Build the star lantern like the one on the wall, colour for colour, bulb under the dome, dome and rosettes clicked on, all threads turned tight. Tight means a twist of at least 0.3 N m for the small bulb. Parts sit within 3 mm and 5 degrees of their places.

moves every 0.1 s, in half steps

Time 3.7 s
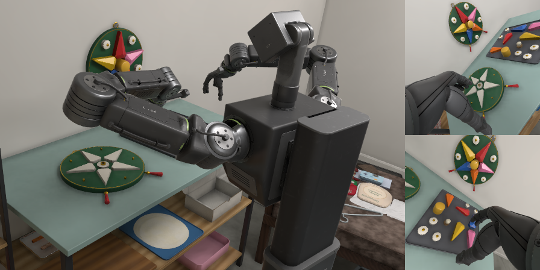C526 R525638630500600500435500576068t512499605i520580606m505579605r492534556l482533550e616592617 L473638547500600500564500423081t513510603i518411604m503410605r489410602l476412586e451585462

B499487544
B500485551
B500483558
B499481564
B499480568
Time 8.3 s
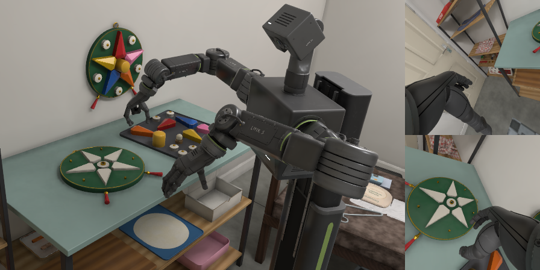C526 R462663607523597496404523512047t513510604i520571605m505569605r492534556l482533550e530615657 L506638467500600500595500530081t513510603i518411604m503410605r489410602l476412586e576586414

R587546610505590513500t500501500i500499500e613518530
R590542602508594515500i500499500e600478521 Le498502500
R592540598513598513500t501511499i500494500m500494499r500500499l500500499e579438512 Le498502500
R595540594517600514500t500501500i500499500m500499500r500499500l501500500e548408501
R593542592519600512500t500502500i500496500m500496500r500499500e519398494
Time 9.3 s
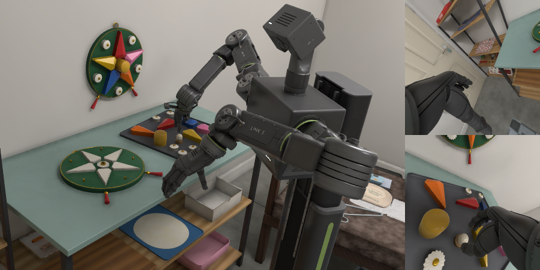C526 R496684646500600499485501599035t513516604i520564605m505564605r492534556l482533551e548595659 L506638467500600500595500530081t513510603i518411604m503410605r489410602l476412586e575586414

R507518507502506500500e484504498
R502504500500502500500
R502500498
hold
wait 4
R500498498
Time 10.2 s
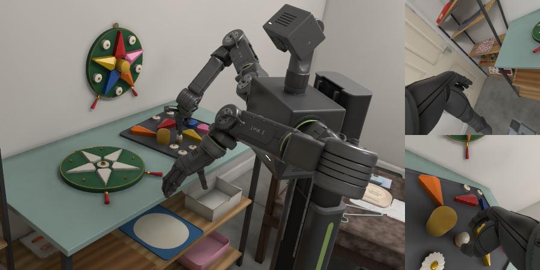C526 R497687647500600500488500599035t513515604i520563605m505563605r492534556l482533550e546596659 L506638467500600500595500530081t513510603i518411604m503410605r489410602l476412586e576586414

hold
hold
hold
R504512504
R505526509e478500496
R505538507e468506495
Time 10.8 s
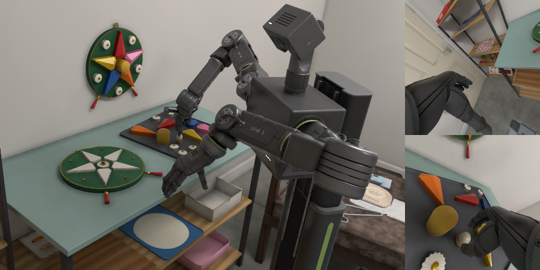C526 R497689647500600500488500599035t513515604i520563605m505563605r492534556l482533550e544596659 L506638467500600500595500530081t513510603i518411604m503410605r489410602l476412586e576586414

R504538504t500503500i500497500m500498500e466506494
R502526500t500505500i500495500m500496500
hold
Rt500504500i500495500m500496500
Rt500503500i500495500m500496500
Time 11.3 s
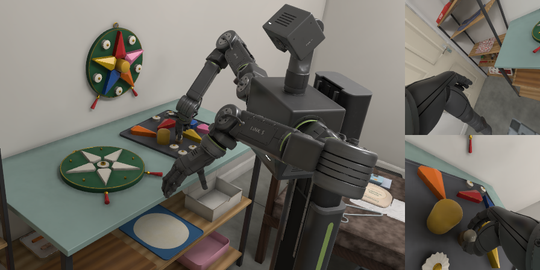C526 R497694648500600500489500599026t513520604i520558605m505559605r492534556l482533550e540597658 L506638467500600500595500530081t513510603i518411604m503410605r489410602l476412586e576586414

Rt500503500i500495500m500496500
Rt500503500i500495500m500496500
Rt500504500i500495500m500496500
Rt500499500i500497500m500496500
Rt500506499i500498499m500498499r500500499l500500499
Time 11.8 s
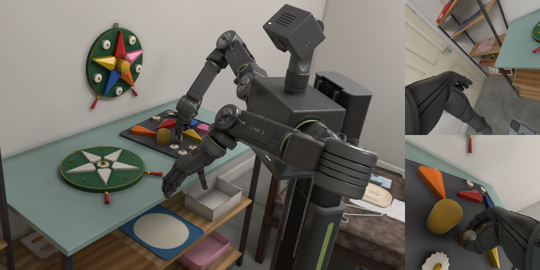C526 R497694648500600500488500599019t513522605i520552606m505555605r492534556l482533550e540597658 L506638467500600500595500530081t513510603i518411604m503410605r489410602l476412586e576586414

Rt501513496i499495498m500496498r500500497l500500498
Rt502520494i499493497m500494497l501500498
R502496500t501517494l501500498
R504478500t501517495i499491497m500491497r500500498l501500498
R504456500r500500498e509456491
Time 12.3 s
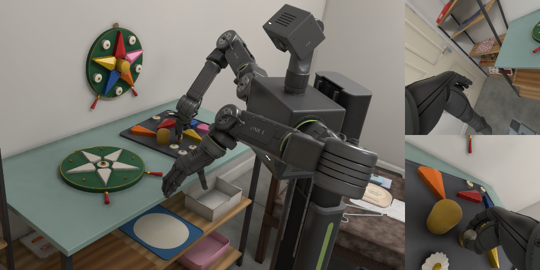C526 R497693648500600500488500599016t513525604i520552605m505555605r492534553l483533548e541596658 L506638467500600500595500530081t513510603i518411604m503410605r489410602l476412586e576586414

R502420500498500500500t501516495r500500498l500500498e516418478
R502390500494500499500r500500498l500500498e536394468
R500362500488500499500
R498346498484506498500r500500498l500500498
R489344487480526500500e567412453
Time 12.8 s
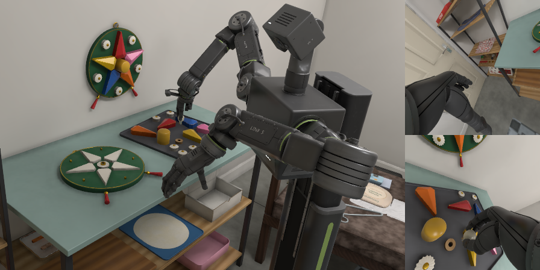C526 R497669648501600494489506599016t513524604i521551605m506555605r492534550l482533545e551574651 L506638467500600500595500530081t513510603i518411604m503410605r489410602l476412586e575586414

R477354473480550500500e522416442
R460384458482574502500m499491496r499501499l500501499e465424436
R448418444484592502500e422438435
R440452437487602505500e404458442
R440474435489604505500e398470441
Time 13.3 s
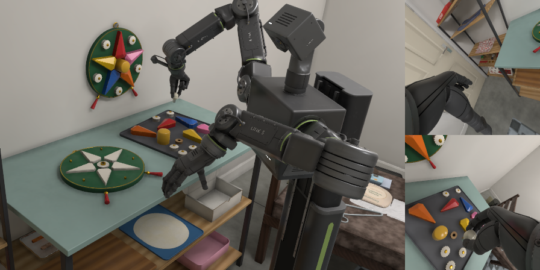C526 R488645639492598484543518589016t513524604i521551605m505554605r491535548l482534544e544559638 L506638467500600500595500530081t513510603i518411604m503410605r489410602l476412586e575586414

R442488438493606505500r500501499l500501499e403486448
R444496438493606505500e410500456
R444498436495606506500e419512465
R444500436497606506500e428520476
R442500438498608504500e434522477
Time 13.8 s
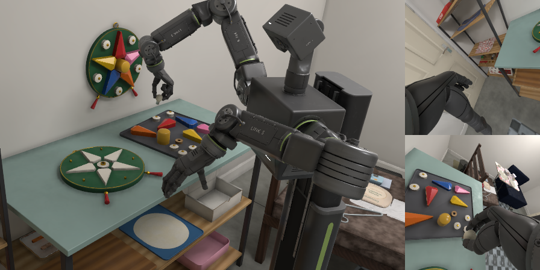C526 R474644624478597494593523530016t513524604i521551605m505554605r491536547l482535543e525558628 L506638467500600500595500530081t513510603i518411604m503410605r489410602l476412586e576586414

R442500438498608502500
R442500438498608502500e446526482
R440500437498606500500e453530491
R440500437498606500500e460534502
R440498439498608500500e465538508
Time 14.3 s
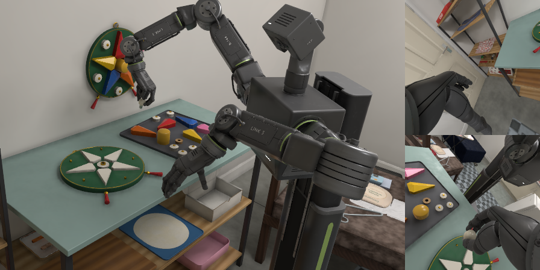C526 R460644610480597512585524453015t513524604i521551605m505554605r491536547l482535543e513563623 L506638467500600500595500530081t513510603i518411604m503410605r489410602l476412586e576586414

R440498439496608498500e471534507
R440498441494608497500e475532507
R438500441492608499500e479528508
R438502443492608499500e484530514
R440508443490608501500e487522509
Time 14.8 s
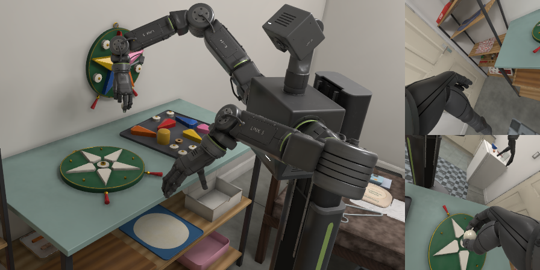C526 R447644597496598520524520405016t513524604i521551605m505554605r491536547l482535543e508570625 L506638467500600500595500530081t513510603i518411604m503410605r489410602l476412586e576586414

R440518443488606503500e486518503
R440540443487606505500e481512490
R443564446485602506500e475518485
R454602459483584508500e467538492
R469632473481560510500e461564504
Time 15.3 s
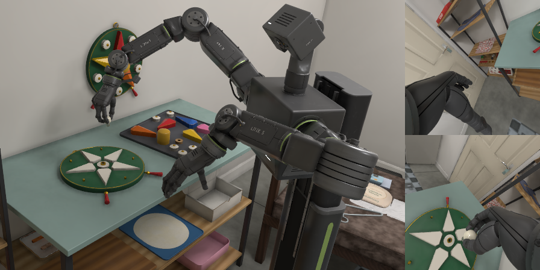C526 R434655584506599510451511414016t513524604i521551605m505554605r491536547l482535543e503574622 L506639467500600500595500530081t513510603i518411604m503410605r489410602l476412586e576586414

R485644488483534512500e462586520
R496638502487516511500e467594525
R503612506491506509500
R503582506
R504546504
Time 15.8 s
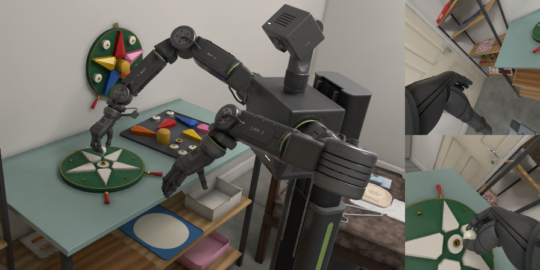C526 R432682582501600500438500421016t513524604i521551605m505554605r491536547l482535543e496591626 L506638467500600500595500530081t513510603i518411604m503410605r489410602l476412586e576586414

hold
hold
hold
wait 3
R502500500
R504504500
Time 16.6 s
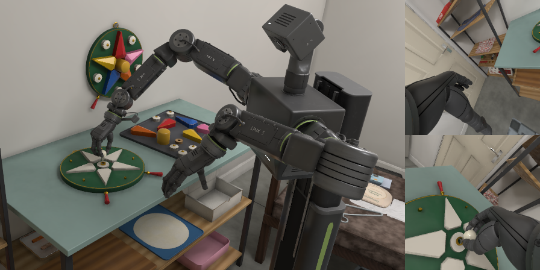C526 R432685582500600500438500422016t513524604i521551605m505554605r491536547l482535543e496593626 L506638467500600500595500530081t513510603i518411604m503410605r489410602l476412586e576586414

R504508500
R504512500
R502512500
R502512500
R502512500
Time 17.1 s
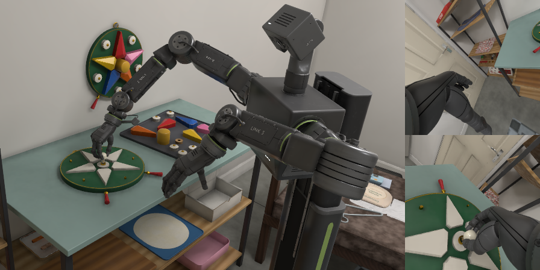C526 R432688582500600500438500422016t513524604i521551605m505554605r491536547l482535543e495595626 L506638467500600500595500530081t513510603i518411604m503410605r489410602l476412586e576586414

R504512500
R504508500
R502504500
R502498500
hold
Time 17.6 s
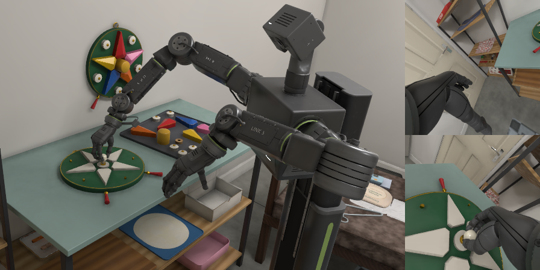C526 R432689582500600500438500422015t513524604i521551605m505554605r491536547l482535543e495596627 L506638467500600500595500530081t513510603i518411604m503410605r489410602l476412586e576586414

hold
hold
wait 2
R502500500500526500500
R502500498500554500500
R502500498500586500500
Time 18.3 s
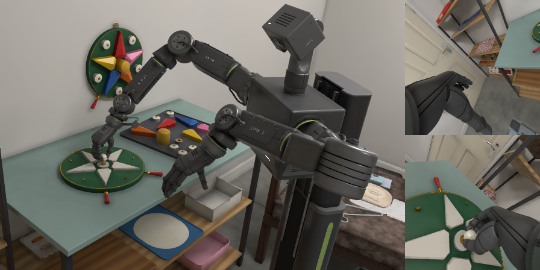C526 R432689582500600500428500431015t513524604i521551605m505554605r491536547l482535543e494593624 L506638467500600500595500530081t513510603i518411604m503410605r489410602l476412586e576586414

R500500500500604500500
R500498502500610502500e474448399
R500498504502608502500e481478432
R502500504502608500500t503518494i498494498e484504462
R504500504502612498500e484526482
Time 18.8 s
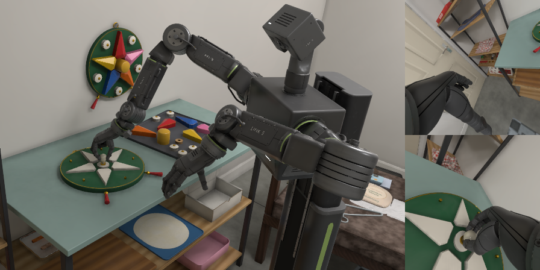C526 R432689582498600499400498504015t513524604i520550605m505554605r491536547l482535543e490584608 L506639467500600500595500530081t513510603i518411604m503410605r489410602l476412586e576586414

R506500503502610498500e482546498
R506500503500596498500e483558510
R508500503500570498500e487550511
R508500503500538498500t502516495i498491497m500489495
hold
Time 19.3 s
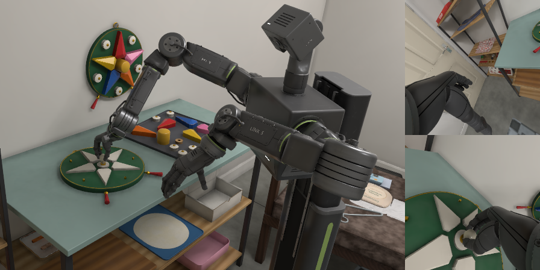C526 R432689582500600500423499564015t514525604i520552605m505555605r491536547l482535543e487593609 L506639467500600500595500530081t513510603i518411604m503410605r489410602l476412586e576586414

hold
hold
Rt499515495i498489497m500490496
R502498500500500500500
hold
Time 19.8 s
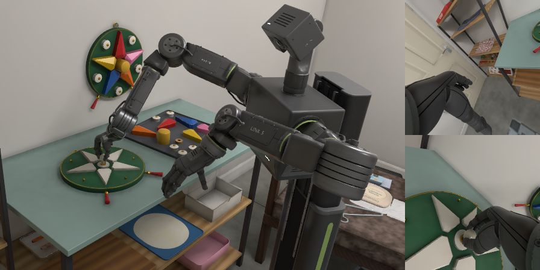C526 R432689582500600500424500565015t515525604i520552606m505555605r491536547l482535543e487593609 L506638467500600500595500530081t513510603i518411604m503410605r489410602l476412586e576586414

hold
hold
R502498500500500500500
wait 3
Rt498514495i498491496
R504500500t499507498i499495498m500495498
R506500503500496500500t501500500i500500501m500501500
Rt500499500i500501500
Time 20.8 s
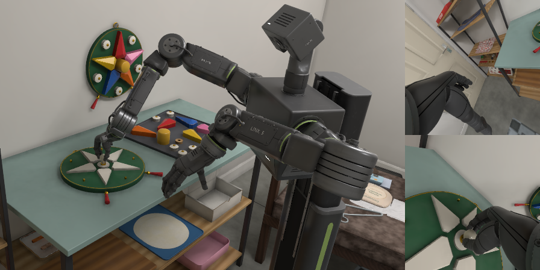C526 R432689582500600501425500566017t515524604i520553606m505556605r491536547l482535543e487594608 L506638467500600500595500530081t513510603i518411604m503410605r489410602l476412586e576586414

R506500503498492500500t500498500i500501500m500501500
R502500502496470498500t499498500i499501499m500502500
R500500502495444493500t499497500i499502500m500503500
R500500502493412487500t499494500i499509499m500507500r500499503l500499501
R500500500494390481500t499495500m500505500l500498505
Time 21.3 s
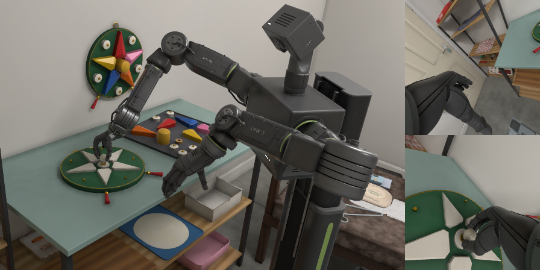C526 R432689582505600499409505541026t514521604i520558606m505560605r491535548l482535543e489593615 L506638467500600500595500530081t513510603i518411604m503410605r489410602l476412586e576586414

R500498498496390481500t499496500i500506499m500502500r500498504l500499503
R498498498497402486500t499498500i500501500r500499505l500499502
R498496498499414488500i500499500l501500501
R496496498501418490500
R498496496505416488500r500500502l501500501
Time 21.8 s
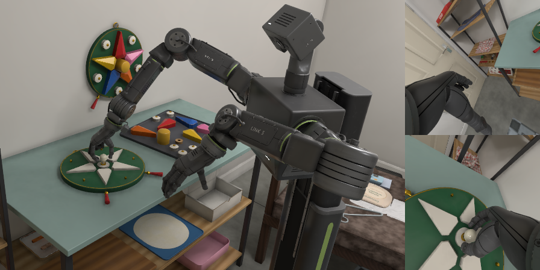C526 R432689582517598506407518469033t513517604i520563605m505562605r492534554l482533547e492591619 L506638467500600500595500530081t513510603i518411604m503410605r489410602l476412586e576586414

R502500498507412487500l500500501e501558532
R504500498509402487500l500500501e487530491
R504500496511390487500l500500501e472500445
R505496492511392489500l500500501e466484420
R503494490511402493500l500500501e469482416
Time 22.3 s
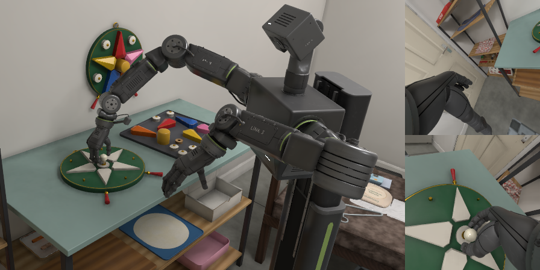C526 R432690582514595527455531416033t513517604i520563605m505562605r492534555l482533548e489596615 L506638467500600500595500530081t513510603i518411604m503410605r489410602l476412586e576586414

R503496492508430497500l500500501e479488435
Rl500500501e488496463
R504498500502486500500
hold
R502498500l501500501
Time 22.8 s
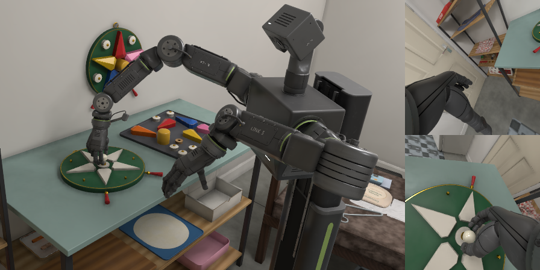C526 R432689582506594534483534408033t513517604i520563605m505562605r492534555l482533549e486594607 L506638467500600500595500530081t513510603i518411604m503410605r489410602l476412586e576586414

hold
hold
hold
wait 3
R504500502
hold
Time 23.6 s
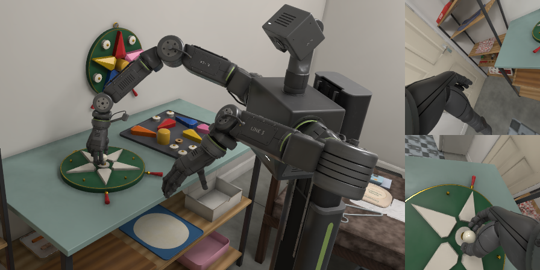C526 R432689582506594534483534408033t513517604i520563605m505562605r492534555l482533550e486594607 L506638467500600500595500530081t513510603i518411604m503410605r489410602l476412586e576586414

hold
hold
R502498504
R501498506t499502500i500498500m500498500
R501500506t499504500i500496500m500495500
hold
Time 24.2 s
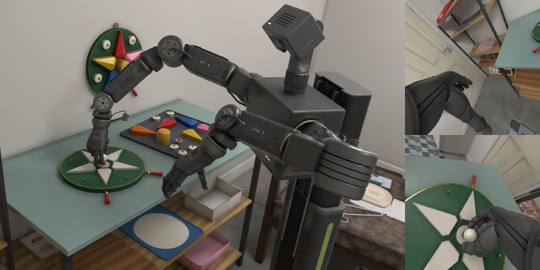C526 R432690583506594534483534408028t512519604i520560605m505559605r492534555l482533550e486594608 L506638467500600500595500530081t513510603i518411604m503410605r489410602l476412586e576586414

Rt500504500i500496500m500495500
Rt500503500i500496500m500495500
Rt500503500i500496500m501500500
R504498502500498500500t500503500i500496500
R504498502t500504500i500501500
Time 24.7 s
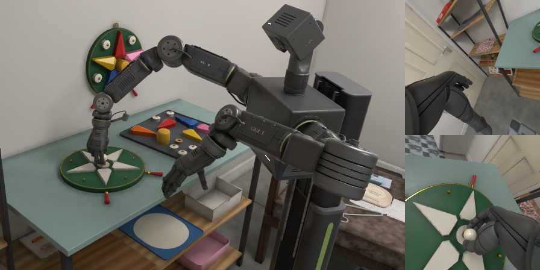C526 R432690583506594534484534408021t512523604i520557605m506558605r492534555l482533550e486594608 L506638467500600500595500530081t513510603i518411604m503410605r489410602l476412586e576586414

R502498502500504500500t500503500i500499500m499496499
R502498502500526500500t501508498i499495499m499492498r500500498l500500498
R500498502500556500500t502514495i499490497m499489496e503494506
R498498502500588500500t502513496m500490497r500500497e507488509
R496498504500610500500t502514495m500490496l501500498e506484503
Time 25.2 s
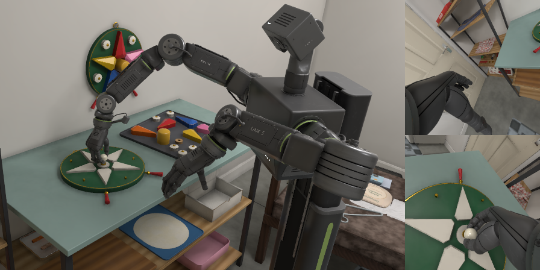C526 R432690583518594530451535420018t513525604i520556605m505556605r492533553l482533548e487593609 L506639467500600500595500530081t513510603i518411604m503410605r489410602l476412586e576586414

R497496506500622500500r500500498e503474486
R497496506500626502500r500500498l501500498e503470476
R497498508500626502500r500500498l500500498e502478480
R499496508500626502500e501488488
R501496508500628500500t500513496m499491497r500500498l500500498e499498494
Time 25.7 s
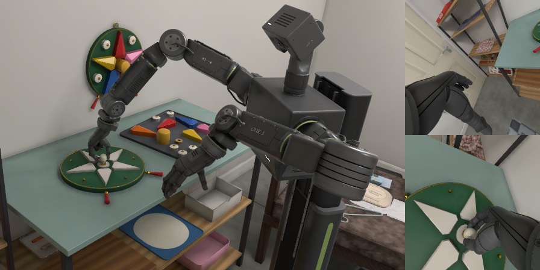C526 R432690583535594502406535494018t514525604i520556605m506556605r492533550l482533545e488588606 L506639467500600500595500530081t513510603i518411604m503410605r489410602l476412586e576586414

R501496510500628500500e496504496
R503496510502628502500e494510495
R503498510502628502500r500501498l500501499e493514493
R505498507502628502500e492526501
R507496507500626502500e493536513
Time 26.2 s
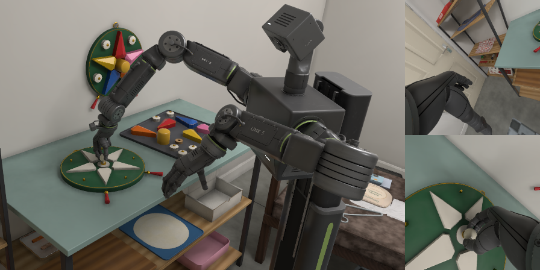C526 R432690583521594473443534575018t513525604i520555605m505555605r492534548l482534544e487590606 L506639467500600500595500530081t513510603i518411604m503410605r489410602l476412586e576586414

R507496507500612500500e493532507
R508496505500590500500e493516491
R506496503500556500500t500515495m500492497r500501499l500501499
hold
hold
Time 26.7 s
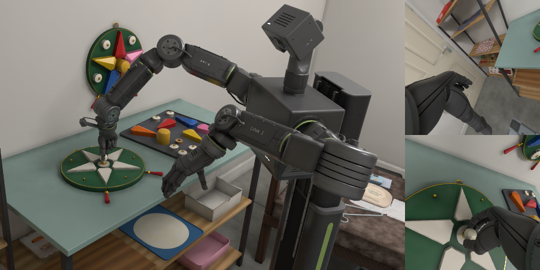C526 R432690584504594466488534593018t512524604i520555605m505555605r492535547l482535543e486594605 L506639467500600500595500530081t513510603i518411604m503410605r489410602l476412586e576586414

hold
Rt501511497i499495499m500494498r500501500
Rt500504499i500498499m500498499
Rt500499500i500501500m500501500r500499500
R504496500500494500500t500499500i500501500m500501500r500499500
R502498500500472500500t500498500i500502500m500502500
R500498500500446500500t500498500i500502500m500502500e506506523
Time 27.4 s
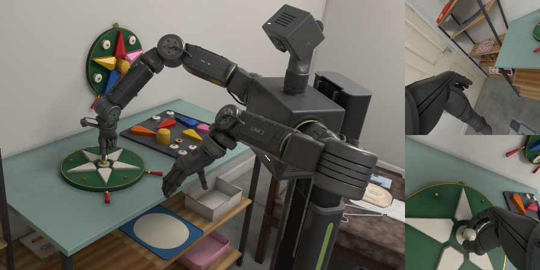C526 R432690584508594467479534592023t513522604i521557605m505557606r492535547l482535543e486593606 L506638467500600500595500530081t513510603i518411604m503410605r489410602l476412586e576586414

R498498498500414500500t500495500i500505500m500505500r500500501l500500501
R496498498500392500500r500500503l500499501
R496500496498378500500i499503500r499501505l500499503
R496498496498374500500t500498500r500499505l501498505
R501498494500374500500
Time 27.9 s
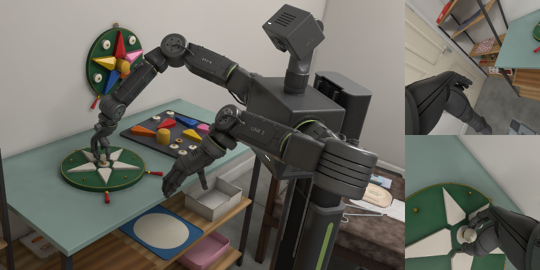C526 R432690583531594484417535544032t513517604i520562605m505562606r492534552l482533547e488595614 L506638467500600500595500530081t513510603i518411604m503410605r489410602l476412586e576586414

R501498494500374502500r500500502l500500503e511514531
R503498494500374500500r500500502l500500501e506512519
R503498494498372500500l500500502e502504504
R503498494498372500500r500500502e497500492
R503498494498376502500e492498481
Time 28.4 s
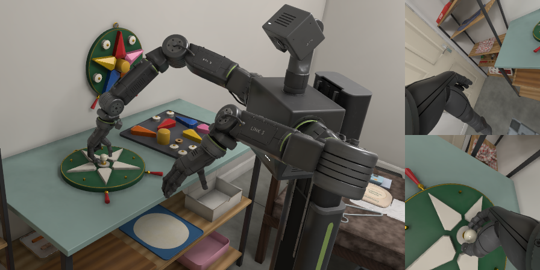C526 R432690583531594516418535456032t513517604i520562605m505562606r492534555l482533550e490596618 L506638467500600500595500530081t513510603i518411604m503410605r489410602l476412586e576586414

R504498496500390502500e489498475
R504498496500410502500e489496473
R504498498500444502500
hold
R504500500500492500500
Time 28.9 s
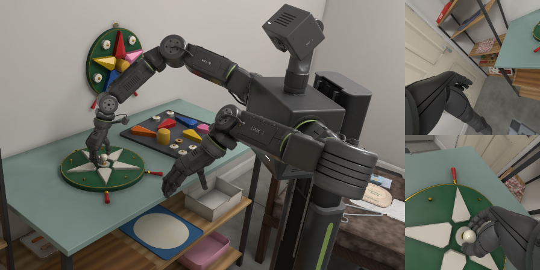C526 R432690583518594529449534421032t513517604i520562605m505562606r492534556l482533550e488596614 L506638467500600500595500530081t513510603i518411604m503410605r489410602l476412586e576586414

hold
R502498500
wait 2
R502498502
R504498504t500502500i500498500m500496499
R504498504t500505500i500496500m500494499
hold
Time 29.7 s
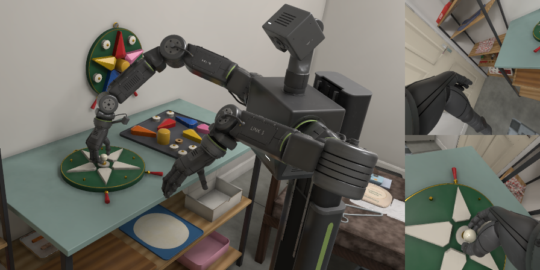C526 R432690583518594529450534421028t513518604i520560605m505559605r492534556l482533550e488596614 L506638467500600500595500530081t513510603i518411604m503410605r489410602l476412586e576586414

R502498502t500504500i500496500m500495500
R502498500500498500500t500504500i500496500m500501500
Ri500496500m500501500
Rt500499500i500501500m500499500
Rt500506498i500498499m500495499r500500499l500500499
R502498500500504500500t501511497i499495499m500493498r500500497l500500498
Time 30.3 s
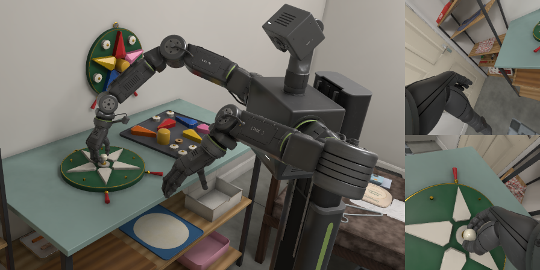C526 R432690583518594529450534420022t513522604i520557605m505557605r492534555l482533550e488596614 L506638467500600500595500530081t513510603i518411604m503410605r489410602l476412586e576586414

R500498502500526500500t501512497i499494499l501500498
R500498502500554500500t501510498m499494498l501500498e501490494
R500498504500586500500t501511498m499493498r500500498l501500498e503484494
R497498506500608500500r500500498e501480488
R499498508500620500500t501510497r500500498l500500498e498476478
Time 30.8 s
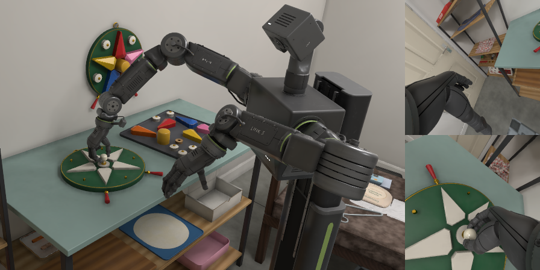C526 R432690584530594518420535450019t513524604i520556605m505556605r492534552l483533547e489593613 L506638467500600500595500530081t513510603i518411604m503410605r489410602l476412586e576586414

R499498508500624500500t501512496i499493498m500492497r500500498l500500498e497478474
R501498508500624502500t501514496i499492498r500500498e494488477
R501498508502626502500t501515495i499491497m500491496r500500498l500500498e495502489
R503498508502626500500m500491497r500501498e495520506
R503498508500626500500l500501499e493526505
